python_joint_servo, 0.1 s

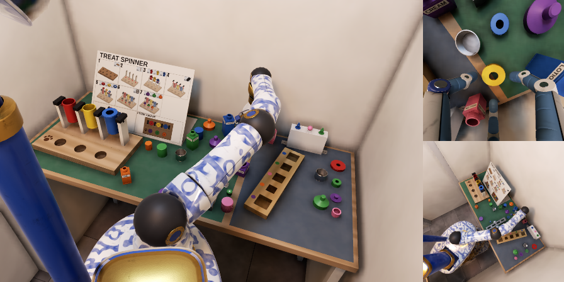R joints -125 -77 -114 49 -64 81 -15, 593 -339 52, 1 0 -100, 100 9 1, 65, tips 0 -40 146, 35 20 146, -35 20 146. Torso joints 532. Base. Camera -337 -37 838, 75 -12 -66, -11 -99 5
arm.servo_j([-2.185, -1.338, -1.985, 0.863, -1.115, 1.412, -0.269])
arm.gripper.move(0.065)
arm.move_thumb(0.000, -0.040, 0.146)
arm.move_index(0.035, 0.020, 0.146)
arm.move_middle(-0.035, 0.020, 0.146)
torso.move(0.532)
base.move(0.000, 0.000, 0.000)

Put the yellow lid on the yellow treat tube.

arm.servo_j([-2.176, -1.370, -2.000, 0.889, -1.134, 1.366, -0.255])
arm.move_thumb(0.000, -0.041, 0.146)
